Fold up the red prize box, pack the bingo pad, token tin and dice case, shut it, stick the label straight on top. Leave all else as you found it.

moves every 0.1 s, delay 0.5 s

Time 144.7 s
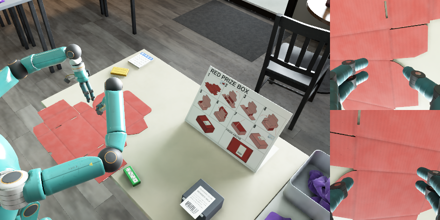C546 R441761489480597513419476553099t500441645i512558647m488557647e455734413 L409761524518594472449534579054t500537646i512466646m488466646e327730537

B467493493
B468493494
B480495496
hold
hold
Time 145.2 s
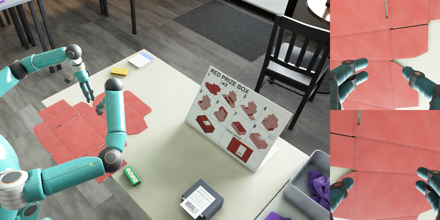C546 R441762489480597513419476553099t500441645i512558647m488557647e454734411 L409761524518594472449534579053t500536646i512466646m488466646e327730536

hold
L499499499
hold
hold
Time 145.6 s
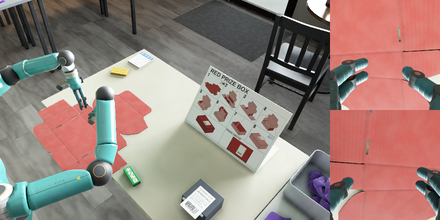C546 R435761474480597514420476554099t500441645i512558647m488557647e448734399 L403760510518594472451534580053t500536646i512466646m488466646e323730525

R499500500 L499500502499499500500t500499500
R490500498499501499500e501496497 L494500510497495500500t500491500i500509501m500509501
R479500496499502498500e502492496 L488501521494490499500t500488500i500512501m500512501
R467500493498503498500e502491496 L481501534489484498500t500488500i500512500m500512500
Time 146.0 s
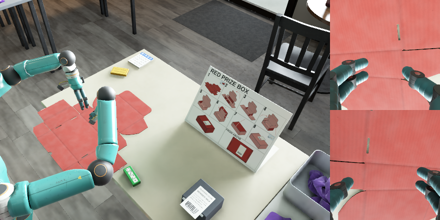C546 R436762475480597514420476555099t500441645i512558647m488557647e448734399 L404761512518594471450534580053t500536646i512466646m488466646e323730526

R457501491497503497500e501488498 L477502545484478497500t500487500i500513500m500513500
R453501490497504497500e498489505 L477501548482475497500t500496499i500504499m500504499
R452502490497505496500e495494512 L479502546481473497500t500488496i500510497m500510497
R453504490496505496500e493497516 L484502541481472497500t500498500i500502500m500502500
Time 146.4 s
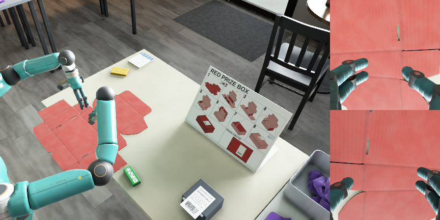C546 R434762475481597514420476555099t500441645i512558647m488557647e448733398 L403761513519594470448535578050t500534646i512467646m488467646e321730526

R453505489495505496500e492490517 L490502537481472497500t500489497i500508498m500508498
R453505488495506496500e490482518 L497501530482473497500t500501502i500500501m500500501
R455508486495507495500 L502503522481473498500t500495499i500504499m500504499
R460515482495506495500 L508503516479475500500t500488495i500510497m500510497
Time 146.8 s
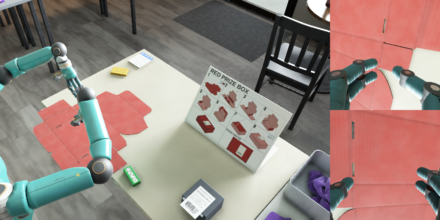C546 R417762471486598511422482560099t500441645i512558647m488557647e448728398 L394761530533585459430551550022t500520646i512481647m488481647e308734530

R467522480496505496500 L512504511476478502500t500503501i500499501m500499501
R480524486 L516506507474479503500
R492523493499501500500 L517508505473479504500
R498521498 L518509504473480504500
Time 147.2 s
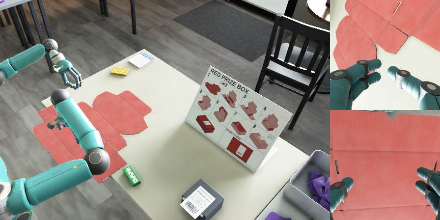C546 R400764466493600506425490566099t500441645i512558647m488557647e445724405 L390761545552572454422562508009t500513644i512486645m488486645e298738531

R500517500 L517509503473480504500
R500516500 L515511501473481504500
R500515500 L514513499474482503500e495515497
R500512500 L513516498478487501500e498516496
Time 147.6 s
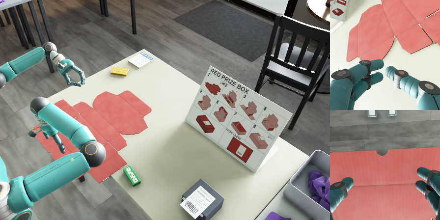C546 R384772458500600501431500572099t500441645i512558647m488557647e441725412 L395762551569555454428553455006t500512644i512488646m488488646e298742530

R500509500 L510518498483492499500e503517495
R500505500 L506512498490497498500
L502504499497499499500
L500500500
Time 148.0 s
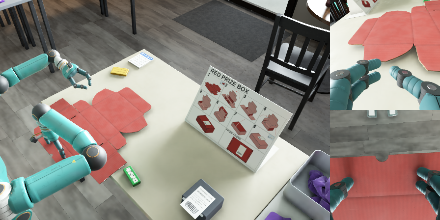C546 R383779457500600500431500572099t500441645i512558647m488557647e441730412 L402765553579543455442527423013t500516645i512486646m488486646e300749529

hold
hold
hold
L515500488
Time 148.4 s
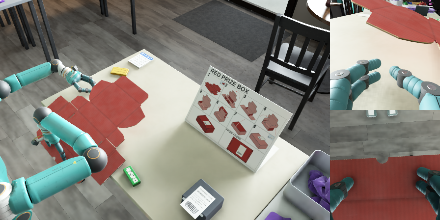C546 R383784457500600500431500572099t500441645i512558647m488557647e441733412 L407772552586529457456500410013t500516645i512486646m488486646e301755527

L531501477
L538502472
R500499500 L534502474
R500490500503500498500 L521501484
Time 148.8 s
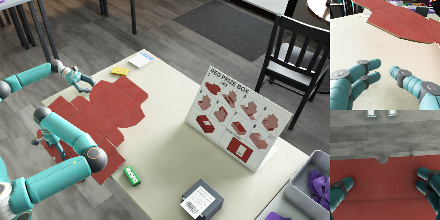C546 R383784457500600500431500572099t500441645i512558647m488557647e441733412 L407772552586529458456500410013t500516645i512486646m488486646e301755527

R501479501506500495500 L507500494
R504470504511500490500 L500500500
R509466508515500487500e499470500
R519470516517500486500e501472496 Le499497501
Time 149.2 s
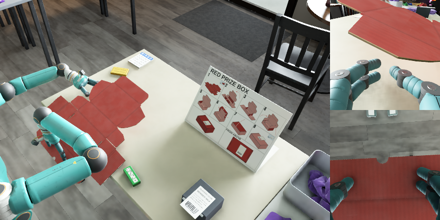C546 R383784457500600500431500572100t500441645i512558647m488558647e441733412 L417772545586529458456500410013t500516645i512486646m488486646e306757526

R527478524518499485500
R532487529518499485500
R533496530518499485500
R533505530518499485500
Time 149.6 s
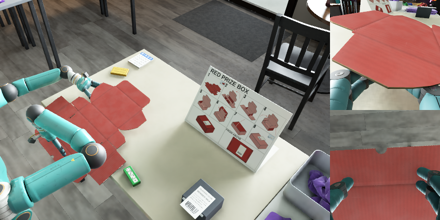C546 R384774459510599512430498572100t500441645i512558647m488558647e441727412 L423773541586529458456500410013t500516645i512486646m488486646e310757525

R530513527516498486500
R520517518511499490500
R509517508506499494500
R502517503503500497500
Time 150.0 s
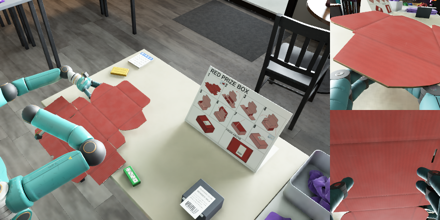C546 R395766468527590535429495570100t500441645i512558647m488558647e442719409 L423773541586529458456500410013t500516645i512486646m488486646e309757525

R501516501502500499500
R501514500
R500511500t500501501 Lt500500501
R500509500i500499500
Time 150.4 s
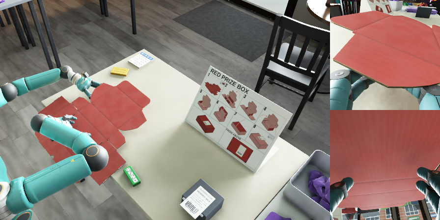C546 R407771480543572554426493567100t500441645i512558647m488558647e444723407 L423773541586529458456500410013t500516645i512486646m488486646e309757525

hold
hold
R500507499
R500508499t500502501 Lt500500499
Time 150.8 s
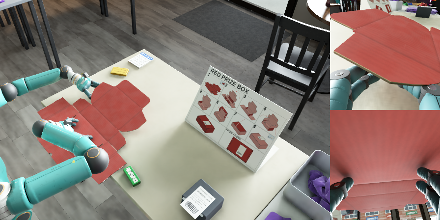C546 R408775481544570556426493567100t500441645i512558647m488558647e444728407 L423773541586529458456500410013t500516645i512486646m488486646e309757525

R500509499t500503501
R500509499
hold
hold
Rt500504500
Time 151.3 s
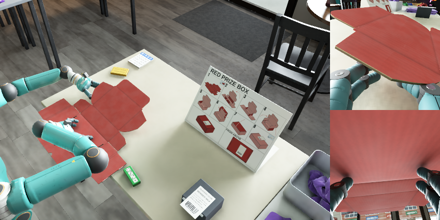C546 R408776481545570556426494567100t500440645i512558647m488558647e443728408 L423773541586529458456501410013t500516646i512486646m488486646e309757525

L501499499500500500500t500501500
R500509499 L502499497503501496500
R500510499 L503500494507503491500
R500511499 L505499490512505486500
